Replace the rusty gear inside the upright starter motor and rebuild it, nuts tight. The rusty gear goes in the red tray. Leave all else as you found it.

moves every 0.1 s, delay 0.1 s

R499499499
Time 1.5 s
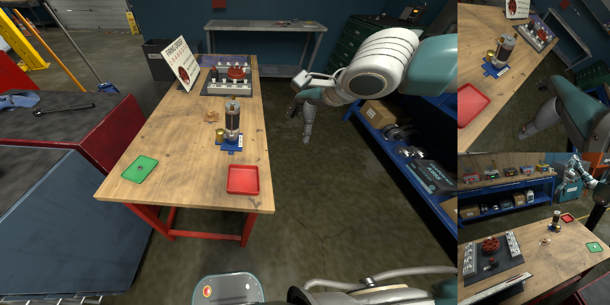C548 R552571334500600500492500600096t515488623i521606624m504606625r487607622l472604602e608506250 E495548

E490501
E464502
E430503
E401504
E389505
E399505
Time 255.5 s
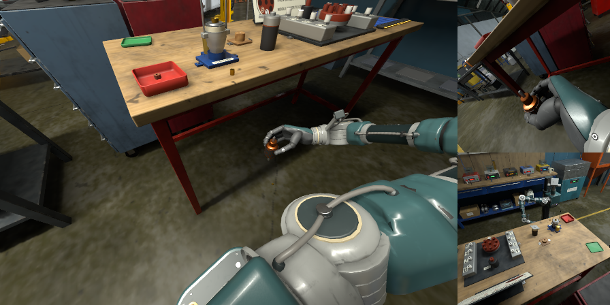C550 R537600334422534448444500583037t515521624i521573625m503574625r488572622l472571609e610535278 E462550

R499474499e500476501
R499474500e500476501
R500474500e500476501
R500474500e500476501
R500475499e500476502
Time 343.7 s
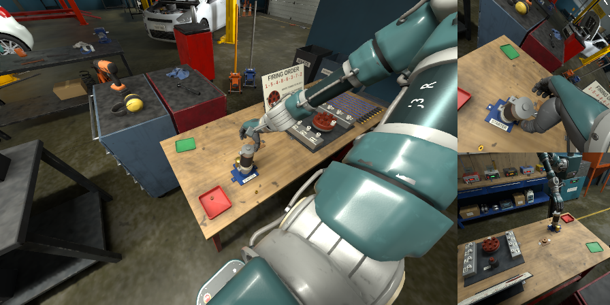C550 R522616355499600500446500584069t515504624i521589626m504589625r488589622l472590609e576503304 E462550

R500500499
hold
hold
Rt499499500i499502500m500496499r500499500
Rt500494500i498507500m500481492r500487498l501495502
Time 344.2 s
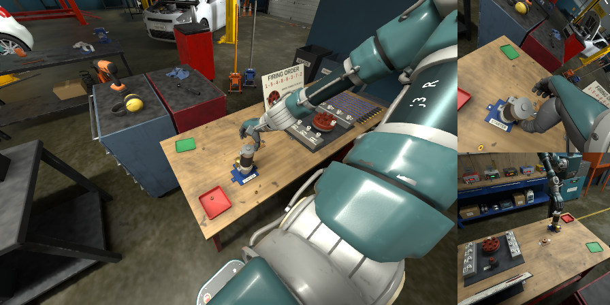C550 R522616355499600499446500584069t515504624i521589626m504589625r487589622l472590609e576502303 E462550

Rt500488500i496513499m501461473r501463483l504471500
Rt500485499i495514498m502461458r502454458l508450482
Rm501476462r502468452l506455458
Rm500493476r502487466l503478454
Rm501499491r501498487l500498469
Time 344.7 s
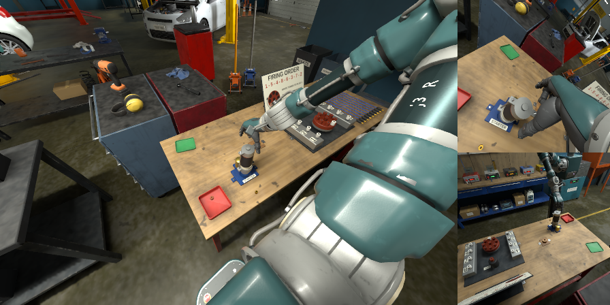C550 R522616355500600499446500584071t515489623i516605624m506544581r489541577l480537581e576502304 E462550

Rm501499495r500500497l500502491
Rr500500495l500501496
Rt500501500i500495501
R502495493500492500500t500506502i500488502r500500497
R506489486500482500500t500511501i500484501
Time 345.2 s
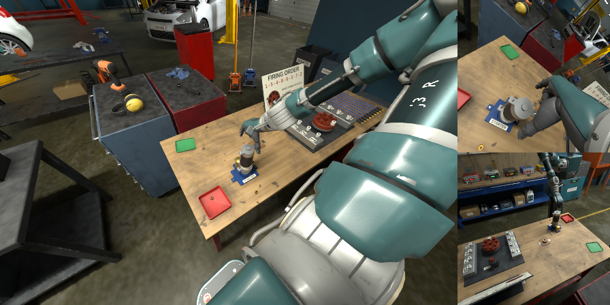C550 R522616355500600499445500584069t515489623i515602624m507543574r490540566l478539560e576502304 E462550

R512491474501471500500t500515501i500486501
R516502462501464500500i500488500
R518518458500461500500t500510500i500488500
R517530461499462500500t500511500i500489500
R514539468499465500500t500511500i500488500e522535509
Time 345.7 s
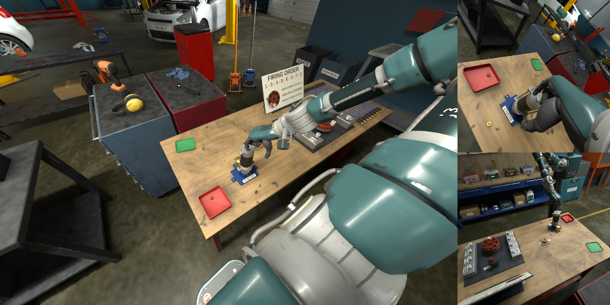C550 R528617341499600500409499542040t515506625i515580626m507543574r490540566l478539560e585503296 E462550

R511544473499468500500t500510500i500489500e518539515
R508548479500473499500t500509500i500494500
R507550482500476499500t500509500i500496500
R505551486500480499500t500500499i500497499
R504551489500484500500t501513497i502483496m500500499r500500498l501500498
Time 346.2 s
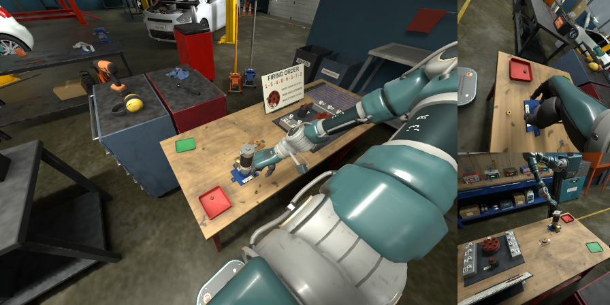C550 R533643328500600500400500490019t515522625i516568626m507543574r490540566l478539560e593527305 E462550

R503551493500489500500t500503500i500499500m500501500r500500499l501500500
R502550495500492500500t500503501i499503501r500500501
R501544497t499498501r500500501l500500501
R500536498500498499500t500501500
R499522498t500501500
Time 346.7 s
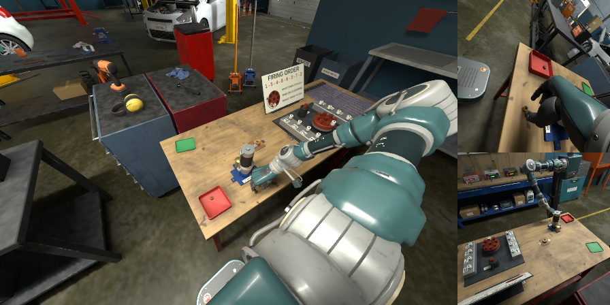C550 R534665326499600500402499478015t515525624i515566625m507544574r490540566l479539560e595546309 E462550

R499509498
hold
hold
hold
R498503503501502500500
R496507506501503500500
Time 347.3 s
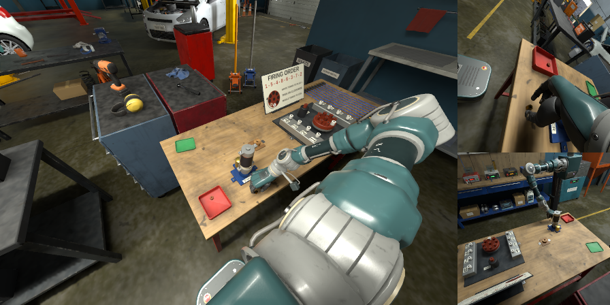C550 R534669326500600500403500478014t515526625i515567626m507544574r490540566l479539560e596553309 E462550

R496510505
R497511502500501500500
R498510500
R499508499
hold
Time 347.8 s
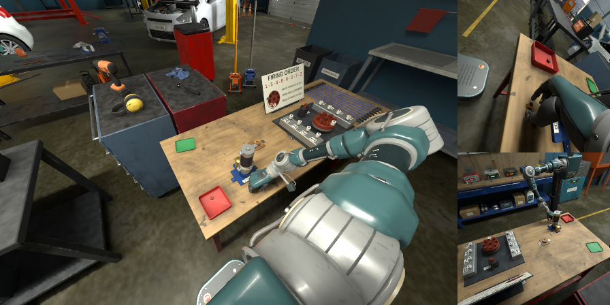C550 R533674328500600500402500481014t515526625i515567626m507544574r490540566l479539560e596559308 E462550

R499501499
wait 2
R500501499
Rt500506500i500495500
hold
Rt500506500i500495500
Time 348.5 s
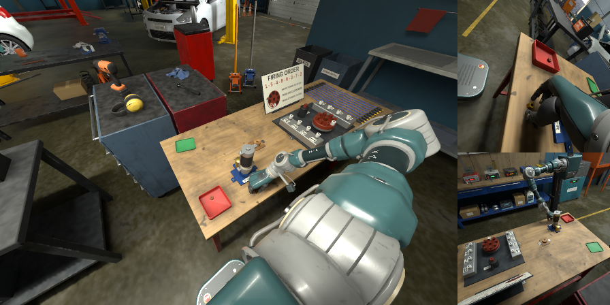C550 R533674328499600500402499480011t515529625i515565626m507544574r490540566l479539560e596560308 E462550

Rt500505500i501494500
Rt500505500i501494500
Rt500505500i501493500
Rt500505500i501492500
Rt500503499i501494498
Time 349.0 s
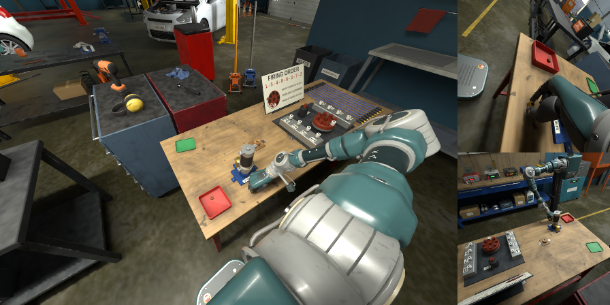C550 R533674328499600500402499481002t515535625i516561627m507544574r490540566l479539560e597560308 E462550

Rt500507497i501491496m500500498r500500498l500501498
Rt501512495i502487494m500500497r500500497l501500497
R500501498m500500497r500500497l501500497
R500498498i502488496m500500497r500500497l501500497
R500494498t501511497m500500497r500500497
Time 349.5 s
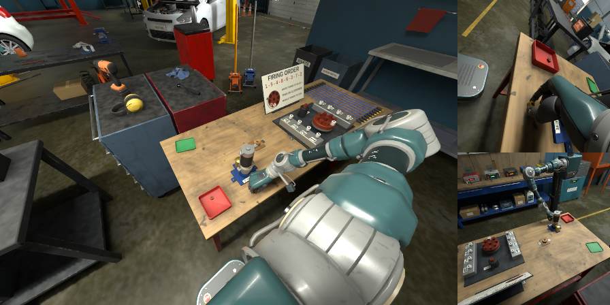C550 R533674328499600500402500481001t515536624i516559626m507544571r490540563l479539557e596560308 E462550

R499490499m500500497r500500497l500500498
R499484499m500500497r500500497l500500498
R499477499
R498467500m500500497r500501497l500501498
R497457501500498500500
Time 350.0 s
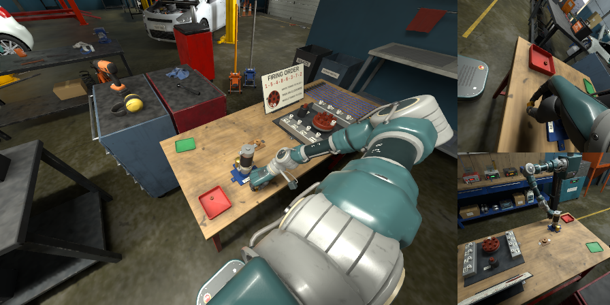C550 R533665328500600500402500481001t515536624i516559626m507544567r490540559l479540554e595549309 E462550

R496449502500496500500
R494446503500492500500m500500497r500501499l500501498
R492446506500486500500e494464494
R490446509500479500500e493473496
R488449512499470500500r499501499l500501499
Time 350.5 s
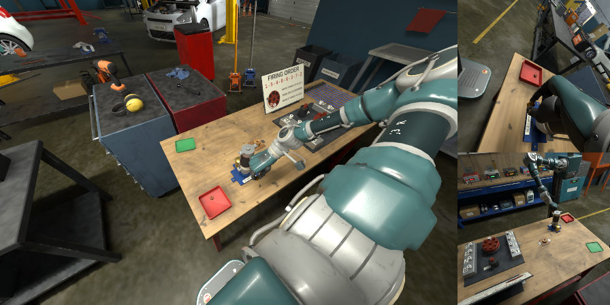C550 R531642331500600501406500467001t515536624i516559626m507545563r490541557l478541551e592531308 E462550

R485453515499461500500
R485461516499459500500e496526515
R487472514499463500500e495530517
R490480512499468500500e481510521
R489484510499469500500e465486525
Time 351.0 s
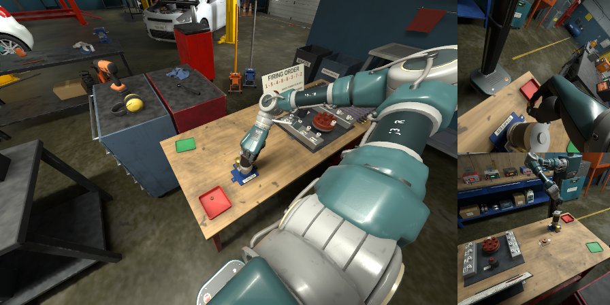C550 R525623339500600500443500418001t515536624i516559626m507544563r490542556l478542551e589533312 E462550

R484484512500463500500e449475529
R481485515500454501500e438474529
R481489517499449501500
R483492517499448500500
R487498513500454500500
